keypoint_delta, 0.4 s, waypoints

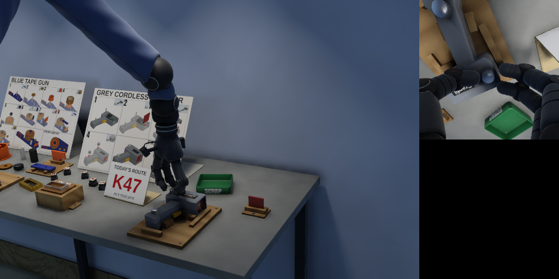R -141 629 1301, 1 100 -1, -51 1 86, 26, tips 0 -25 158, 15 23 160, -15 23 160. Camera 1520, -2 34 94, 100 5 0

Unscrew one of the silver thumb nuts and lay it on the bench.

R501503500484500490512500510t500499500i500500500m500500499
